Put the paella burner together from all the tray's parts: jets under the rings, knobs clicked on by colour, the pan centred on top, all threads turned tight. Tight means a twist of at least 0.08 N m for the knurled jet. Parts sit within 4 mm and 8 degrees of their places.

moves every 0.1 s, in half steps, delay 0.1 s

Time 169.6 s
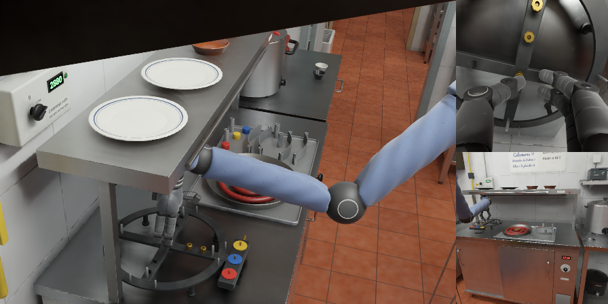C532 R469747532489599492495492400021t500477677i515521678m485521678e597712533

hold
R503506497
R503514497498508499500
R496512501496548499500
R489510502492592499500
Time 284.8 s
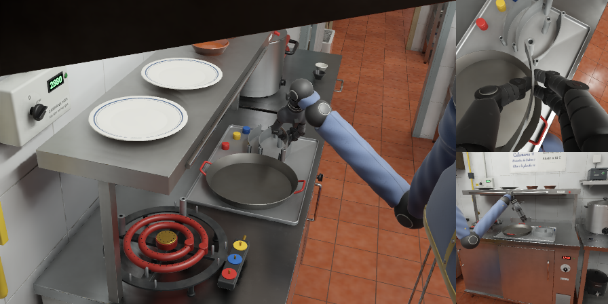C532 R563728651493589545598499518000t500492676i515508678m485509677e661740564

R431500402497482503500
R431502402497482503500e466516464
R430504400497484501500e469514469
R432504401499484502500
R432504401499482502500
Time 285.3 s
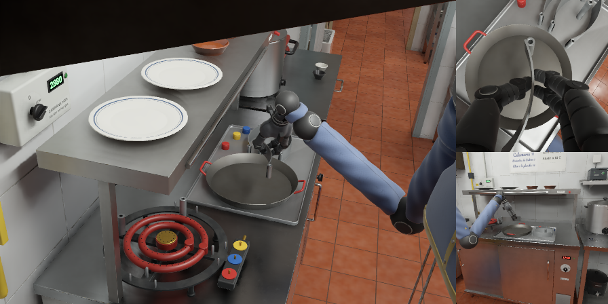C532 R544729626485589543594499533000t500492676i515508678m485509677e657742560

R432504401499482502500
R432504401497484503500
R432506401497484503500i500479490m500478489
R432506401499484502500
R433506403501482503500e464506481
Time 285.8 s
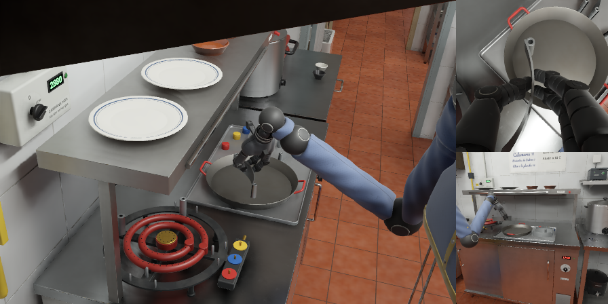C532 R526731600478589541589500546000t500492676i515508678m485509677e651742559

R435508404499482504500
R436510402499484504500
R437508405499484504500
R441512410501482504500
R445516416501482504500
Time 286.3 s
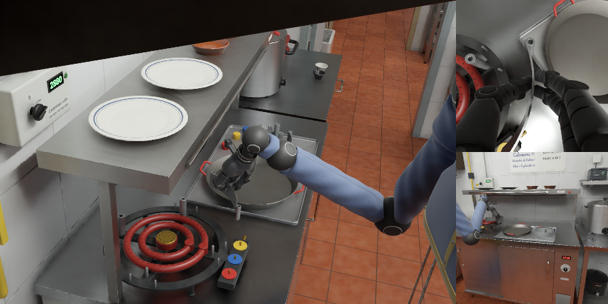C532 R509735575470588538581502559000t500492676i515508678m485509677e642742558

R457522431502484501500
R469524446503486499500
R484514469
hold
hold
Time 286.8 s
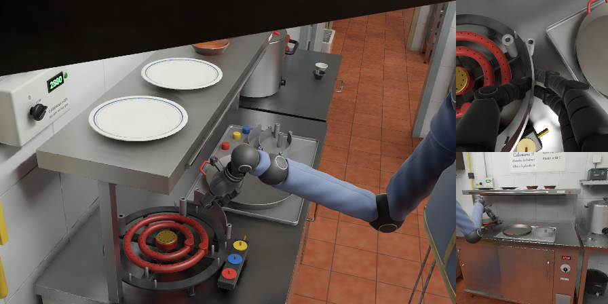C532 R502740564467587538575500566000t500492676i515508678m485509677e639741560

hold
R499502496498502499500
R498506495499504496500
R499510496499506496500
R499510496499506496500e489502494
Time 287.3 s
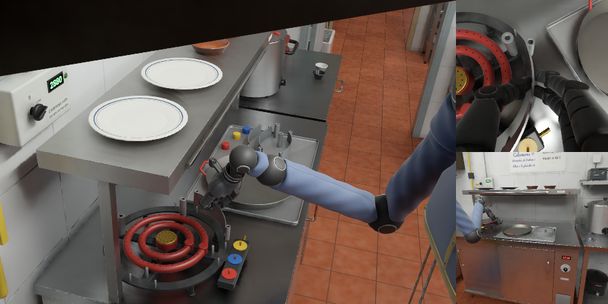C532 R501742564470588538577499564000t500492676i515508678m485509677e637741560

R501512498499504497500
R501512498
R503520497
R503526497
R503524499
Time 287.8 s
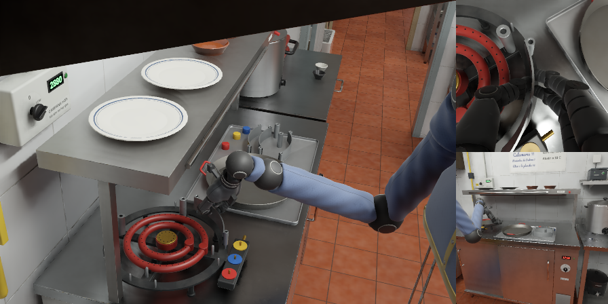C532 R501748564472588538578498563000t500492676i515508678m485509677e638741560

R503516499t500525486m500477488
R501506496
hold
R501496496
hold
Rt500519490i500484493m500483491
Rt500507497i500494498m500494497
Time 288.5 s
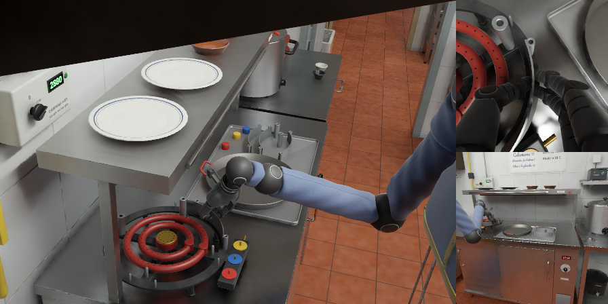C532 R501750564472588538578498563000t500490676i515510678m485511678e639741561

Rt500499500i500501500m500501500
Rt500498500i500502500m500502500
Rt500497500i500503500m500503500
Rt500497500i500504500m500504500
Rt500486500i500512500m500512500
Rt500481500i500518500m500517500
Ri500515500
hold
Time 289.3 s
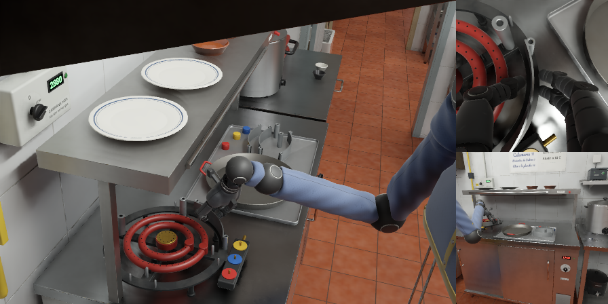C532 R501750564472588538578498563032t500472676i515526678m485526678e639741560

hold
hold
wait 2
R501490498
R497468503499498502500
R495446509498496506500
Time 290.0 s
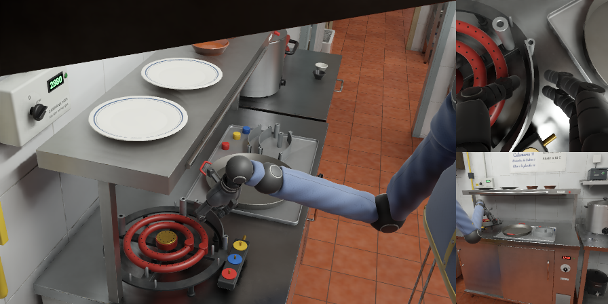C532 R501748564471588537577499563038t500469676i515529678m485529678e638741559

R494440528500496506500
R497444548500496506500
R502454577502494505500e492512465
R507468596503494503500
R513478609504494501500
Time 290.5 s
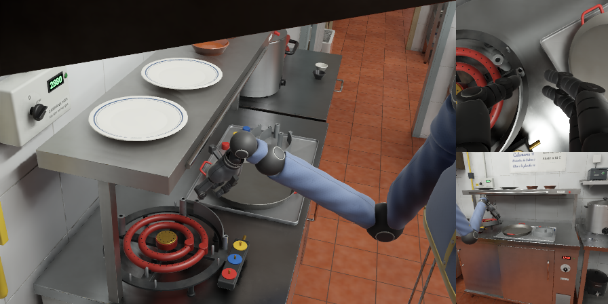C532 R500735580465587535574503567038t500469676i515529678m485529678e636744550

R518484619506494500500
R519488624506494500500
R519490628506496500500
R519496628506496500500
R520500631506494500500e460494487
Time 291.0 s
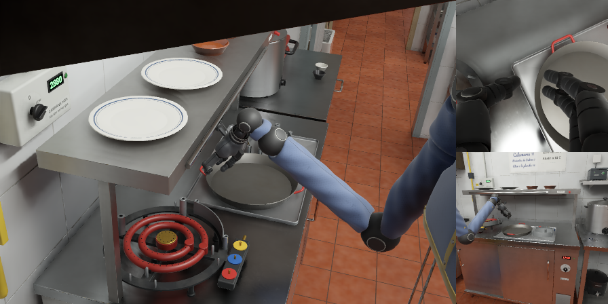C532 R504733613463586536570500571038t500469676i515529678m485530678e629746542

R518506630504494499500e450492492
R518514630505496498500e451486512
R518524632502496494500e450478531
R514528635498494493500e447470547
R512532636495496490500e442462564
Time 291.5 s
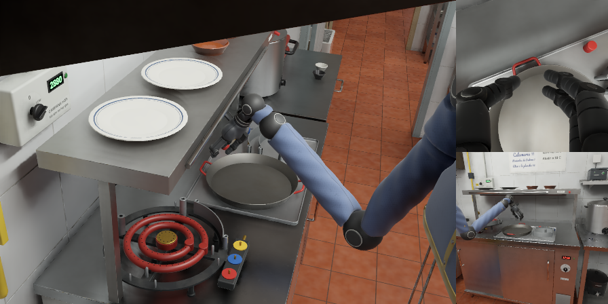C532 R508739649464587533566498576038t500469676i515529678m485530678e613741543

R510534636494496487500
R508532635492496486500
R506532630490496488500
R506534624490496488500
R505536619490496488500
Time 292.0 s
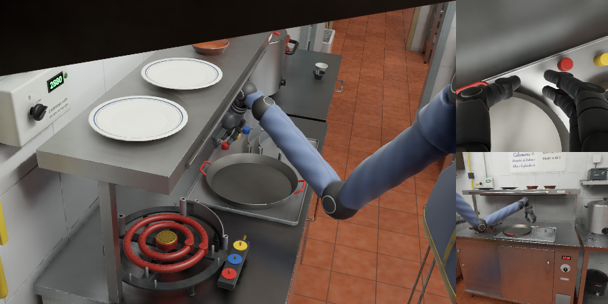C532 R509750683473594523562498578038t500469676i515529678m485530678e600727566

R505536602489496490500
R505534579490498492500
R505520544496498494500
R503504514499500497500
hold
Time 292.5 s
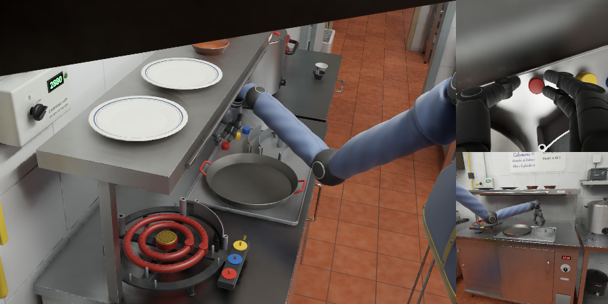C532 R510758701479597515560500580038t500469676i515529678m485530678e596715582

hold
hold
hold
hold
R500496500
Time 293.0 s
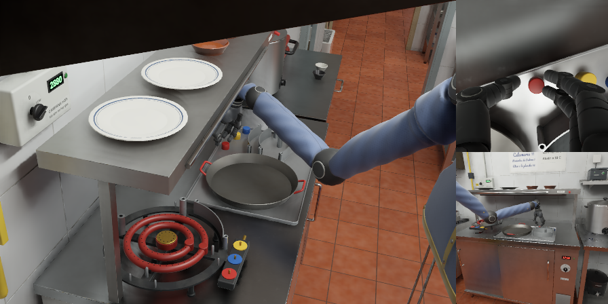C532 R510758701479597515560500580038t500469676i515529678m485530678e596715583

hold
hold
R503494497
hold
R510500497
R520510497
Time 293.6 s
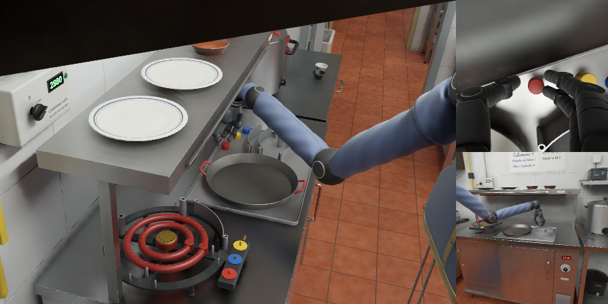C532 R510758701479597515560500580038t500469676i515529678m485530678e596715583

R523518496
R514522497
R505518498
R501508498
hold
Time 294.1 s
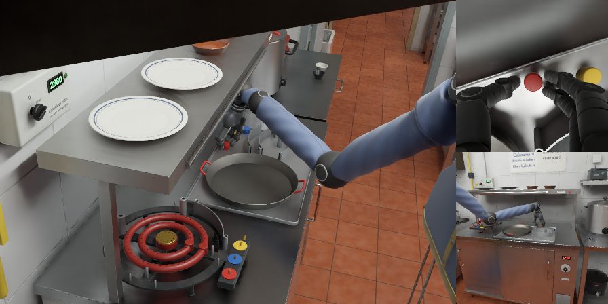C532 R513764701479597515560500580038t500469676i515529678m485529677e598717582

Rm500500501
hold
Rt500504500i500495500m500496501
Rm500495500
Rt500504500i500495500m500495500
R501498496t500504500i500495500m500495500
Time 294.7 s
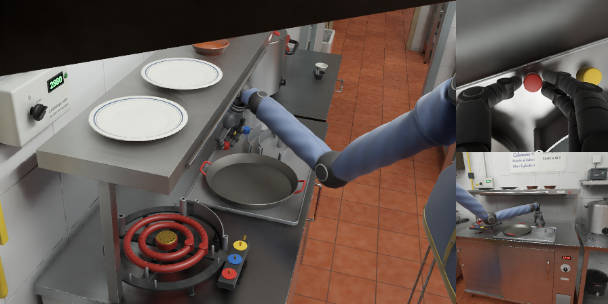C532 R513763701480597516560500580030t500473676i515525678m485526678e598717582

Rt500504500i500495500m500495500
Rt500504500i500495500m500495500
Rt500499500i500500499m500495500
Rt500506498i500495498m500495498
Rt500519493i500485495m500486495
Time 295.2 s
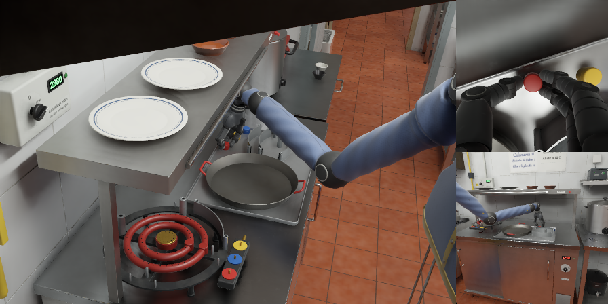C532 R513763701480597516560500580025t500474677i515522678m485522678e598717582

Rt500531486i500477491m500479491
R503486480503498503500t500532484i500475490m500477490
R502468448509496505500t500532485m500476490
R500452417514492509500t500528487i500477491m500479492
R502442396517490511500t500530485i500475489m500476490
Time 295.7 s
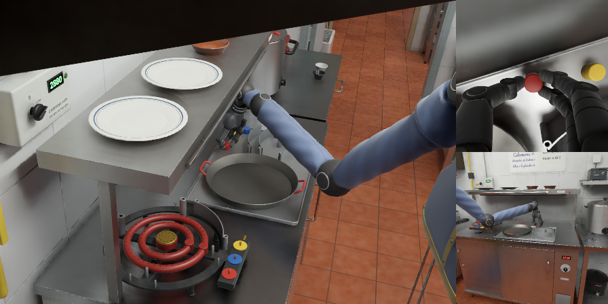C532 R513760694476595519559498581021t500477676i515520677m485521677e599721576

R503438386519490511500
R503438380519488511500
R504440378519488513500i500475490
R504442374519488513500
R504446374519488511500
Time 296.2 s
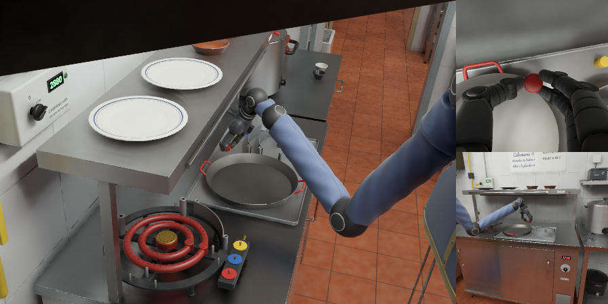C532 R514743661462586533550489586021t500477675i515520677m485521677e610740543

R506448372519488511500
R506456372519488513500
R505464370519490513500e592532442
R506476372517490513500e613528471
R508490386513490511500e619518490
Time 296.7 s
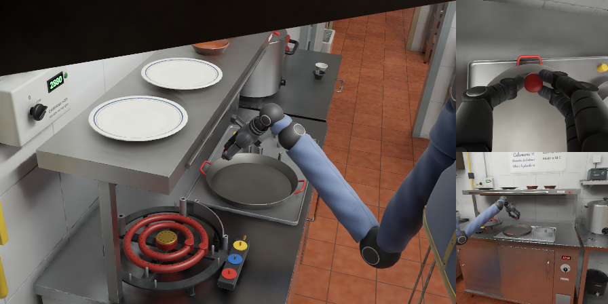C532 R515733627450575544544479587021t500477675i515520677m485521677e636750529

R506500396509490512500e617510507
R503500411507492509500e601500526
R501500426e583492541
R499500432503496503500e570482558
R501500432505494504500e569470580
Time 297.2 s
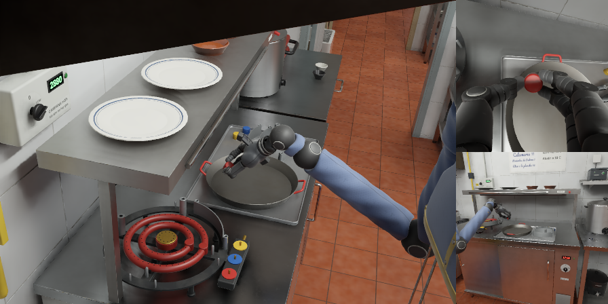C532 R516733605444569546541475588021t500477675i515520677m485521677e666746546

R503500435504494501500
R502496441503496499500
R500496442501496498500
R500496441501496496500
R498496425499496496500
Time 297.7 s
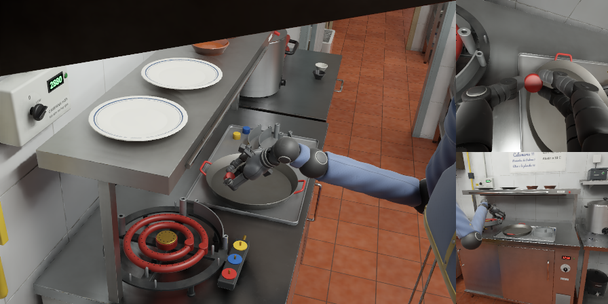C532 R516734590443568545538473589021t500477675i515520677m485521677e676730580

R500496400499494491500t500528487i500478491m500479492
R502498373495490485500t500531485i500475490m500476490
R500496366490490481500
R499496363486488480500
R500496372484488479500
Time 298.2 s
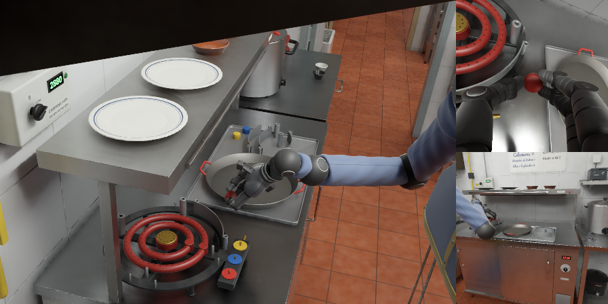C532 R517734561449577538528473592020t500477675i515520677m485521677e662727588

R502500379482488480500t500528487i500478491m500479492e454594340
R502504384482488480500i500477491m500478492e454580345
R500506383480486480500t500527488i500478491m500479492e452564352
R500512383480486480500t500525489i500480492m500481493e452552359
R498518389480486480500t500524490i500481493e457540367
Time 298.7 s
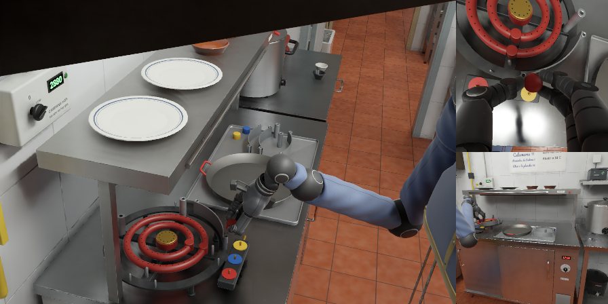C532 R518737529461590518512485598021t500477676i515520677m485521677e649746550

R498524399481486482500t500522491i500482494m500483494e466530377
R499530410481486482500e475524387
R499538432484488486500e486518403
R498538454489490490500e495510426
R499522478e500504460
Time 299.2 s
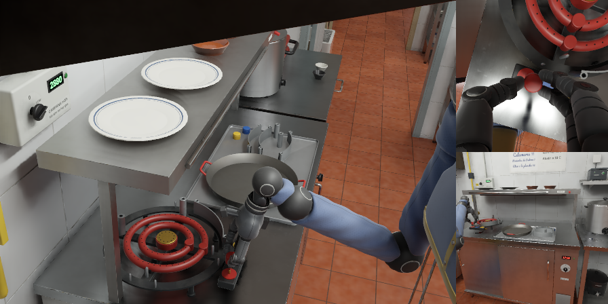C532 R517746509473596500500499600021t500477676i515520678m485521677e645751524

Re498500487
R502498501500500500500
hold
hold
R498496495499500504500
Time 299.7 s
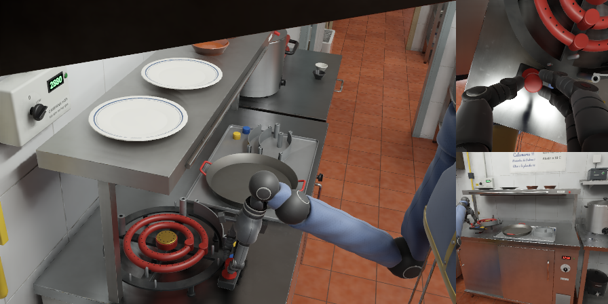C532 R517747508474597500499500600021t500477676i515520678m485521677e645752522

R496496494496500505500
R498500493
R501504496
R501508496
R503512499
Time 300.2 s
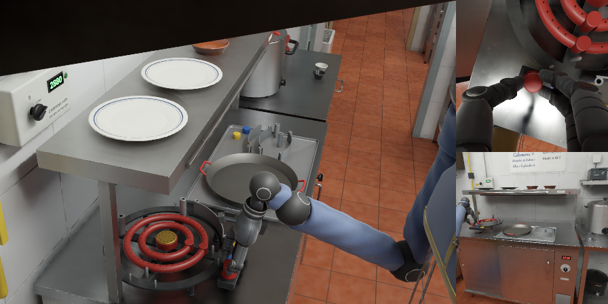C532 R516748508472596498499502600021t500477676i515520678m485521677e646752519

R503518497
R503522497
R501524498i500482493m500484494
R501524498
R501530498t500525489i500480492m500481493
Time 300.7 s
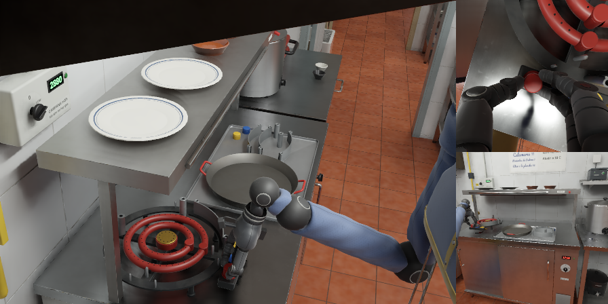C532 R516752507471596498499502600021t500477676i515520677m485521677e649752518

R501536498500500500500t500528487i500478491m500479492
Rt500531485i500475490m500476491
hold
R501520496m500476492
R502508494
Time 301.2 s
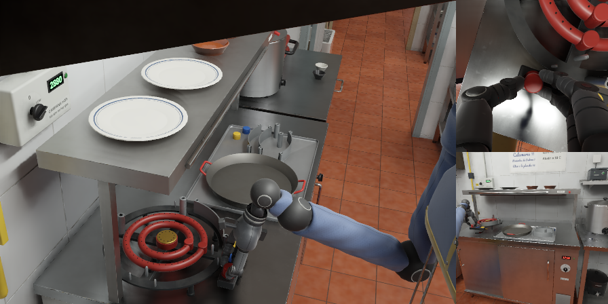C532 R516752508471596499499501600021t500478675i515521677m485521676e649752520

R502500494
R505492493
R505492493
hold
R504492495
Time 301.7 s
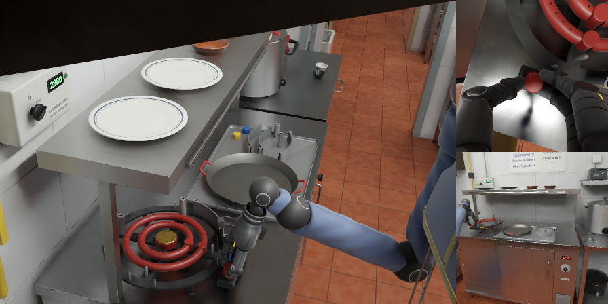C532 R516752508471596498499502600020t500478675i515521678m485521677e648752519

hold
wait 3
Rt500527488i500477491m500477491
Rt500513496i500489497m500490497
Rt500500499i500501500m500501500
Rt500499500i500502500m500502500
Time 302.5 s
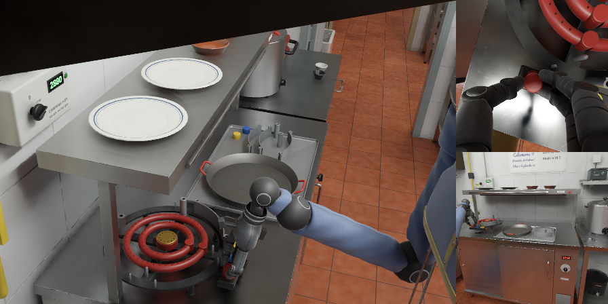C532 R516752508471596498499502600023t500477676i515521678m485522678e648752519

Rt500498500i500503500m500503500
Rt500497500i500503500m500503500
Rt500494500i500506500m500505500
Rm500505500
Rt500497501i500504500
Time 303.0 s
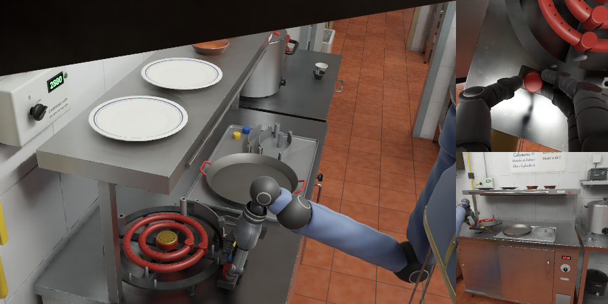C532 R516751508471596498499502600035t500471676i515527678m485528678e648752519

Rt500499501m500501500
hold
R507480498506506502500t500499500e499498525
R515454499514514507500e500492564
R527446519519520511500e510486600
R540456542520522514500e529482602
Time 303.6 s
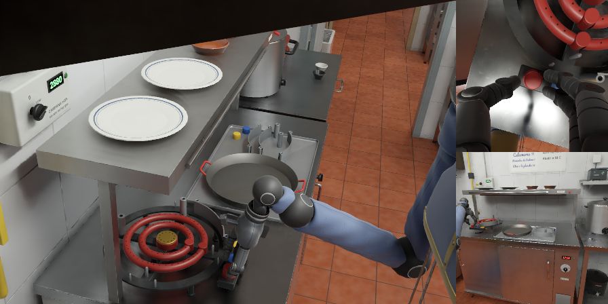C532 R518745508468595506506495600038t500469677i515529678m485529678e649750532

R547466568516522514500e551480589
R553472583510520514500e569478579
R554480596502520513500e587490530
R551486604496518511500e594504475
R544490608493514508500e582512428
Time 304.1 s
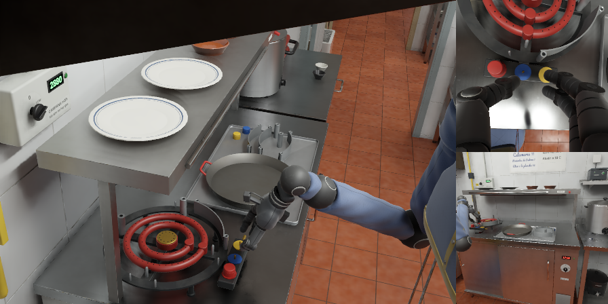C532 R530738530459589521526489596038t500469677i515529678m485529678e667747545

R534496604492512505500e550518397
R527504606490514503500e512520379
R521510616490516503500e476518385
R515516627493516502500e451512414
R510522629496518499500e442508466
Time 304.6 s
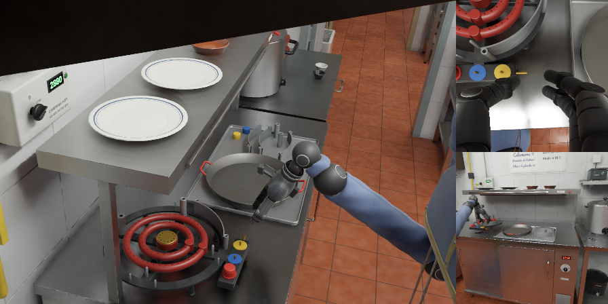C532 R538739560458589516537501593038t500469676i515529678m485529678e666752511

R505524627499522497500e453502513
R501526624503524499500e467500539
R499528619504526499500e479498546
R498528610508526503500e491498548
R497528601509526503500e499496544
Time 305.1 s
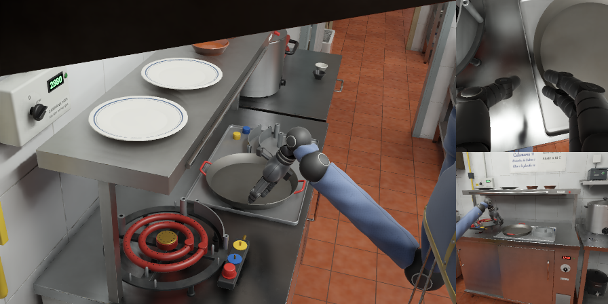C532 R538746590461590521552503585038t500469676i515529678m485529678e656753513

R499528585511522506500e504498536
R499520566509518505500e507498528
R501510532
R500502506504504501500
hold
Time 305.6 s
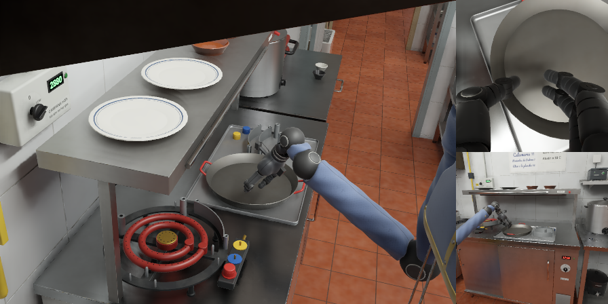C532 R537752610463587532566500575038t500469676i515529678m485529678e656752521

hold
hold
B497497503
B491492507
B485487511
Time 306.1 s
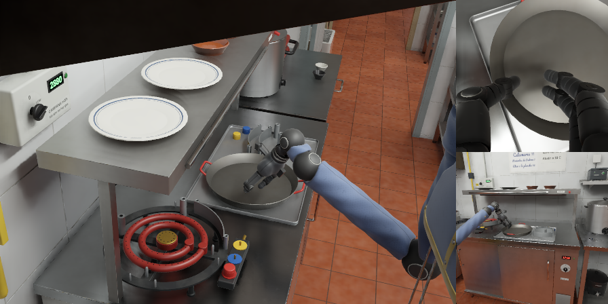C532 R537752610462587533566500575038t500469676i515529678m485529678e658752522

B479483514
R504496499 B474479518
B469475522
B465471525
B460466529
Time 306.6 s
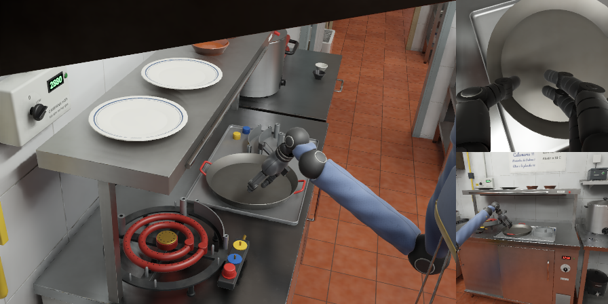C532 R541752611460586531561500579038t500469676i515529678m485529678e668752532

B457463532
B453461534
B450458535
B448456537
B446453539
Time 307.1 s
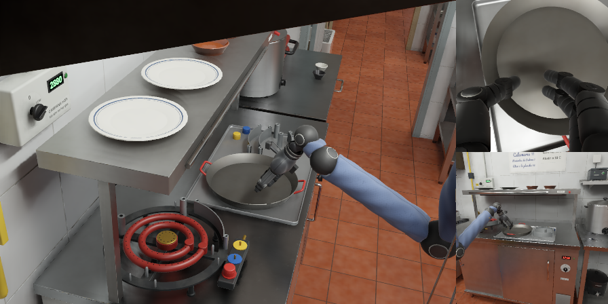C532 R547752613457587526552500585038t500469676i515529678m485529678e681752547

B444452540
B444452540
B444452541
B445452541
B445453540
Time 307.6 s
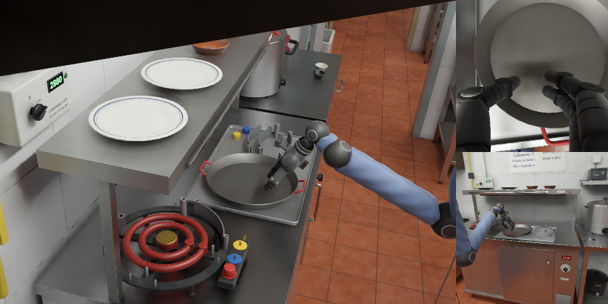C532 R555752618453586519537500593038t500469676i515529678m485529678e699752577

B446454539
B448456537
B451458535
B453460534
B457463531
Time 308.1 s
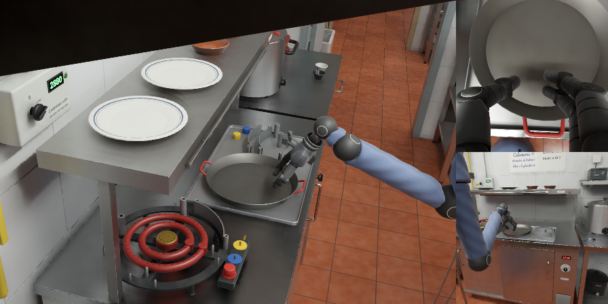C532 R561752622451586512524500597038t500469676i515529678m485529678e709752602

B461467528
B465471525
B470475522
B474479519
B480483514
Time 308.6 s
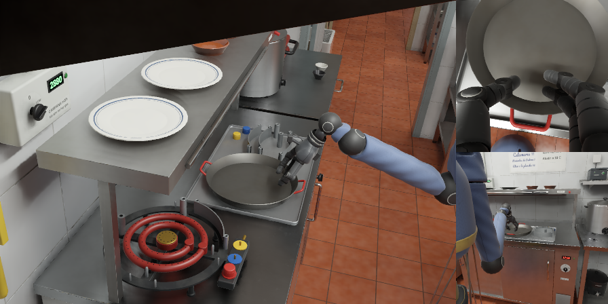C532 R565752626450586508515500599038t500469676i515529678m485529678e714752618

B485488510
B491493506
hold
hold
hold
